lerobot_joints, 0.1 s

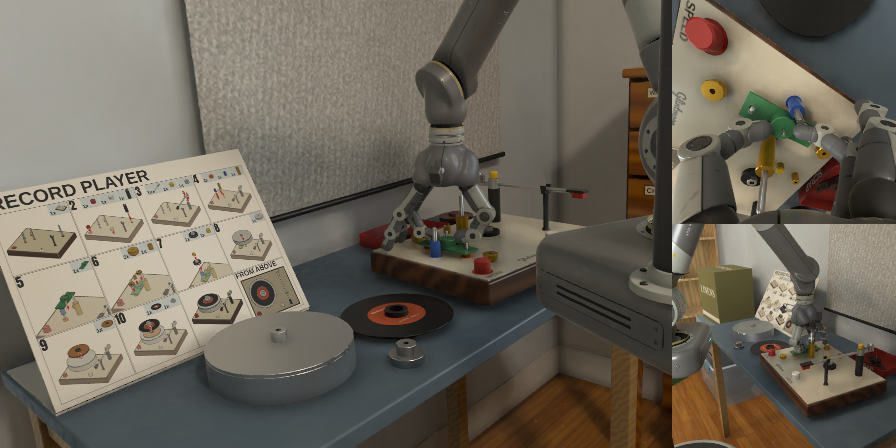R joints 2 20 16 121 -18 43 -42, 505 105 71, 3 3 -100, 65 75 5, 25, tips 0 -27 158, 30 100 174, 0 22 160, -30 95 176. Torso joints 630. Base. Camera -485 604 390, 93 -28 -24, -31 -95 -9
{"j1.pos": 2.0, "j2.pos": 20.3, "j3.pos": 16.2, "j4.pos": 121.0, "j5.pos": -17.9, "j6.pos": 43.4, "j7.pos": -42.0, "grip.pos": 16, "thumb_x.pos": 0.0, "thumb_y.pos": -26.6, "thumb_z.pos": 157.9, "index_x.pos": 30.3, "index_y.pos": 99.9, "index_z.pos": 174.2, "middle_x.pos": 0.0, "middle_y.pos": 21.8, "middle_z.pos": 159.7, "ring_x.pos": -30.3, "ring_y.pos": 95.2, "ring_z.pos": 176.4, "t1.pos": 629.9, "forward.pos": 0.0, "left.pos": 0.0, "turn_left.pos": 0.0}

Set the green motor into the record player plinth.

{"j1.pos": 2.2, "j2.pos": 20.8, "j3.pos": 16.1, "j4.pos": 120.6, "j5.pos": -18.0, "j6.pos": 43.6, "j7.pos": -42.3, "grip.pos": 7, "thumb_x.pos": 0.0, "thumb_y.pos": -15.8, "thumb_z.pos": 153.4, "index_x.pos": 30.3, "index_y.pos": 95.3, "index_z.pos": 175.4, "middle_x.pos": 0.0, "middle_y.pos": 5.3, "middle_z.pos": 152.2, "ring_x.pos": -30.3, "ring_y.pos": 94.8, "ring_z.pos": 176.6, "t1.pos": 629.8, "forward.pos": 0.0, "left.pos": 0.0, "turn_left.pos": 0.0}
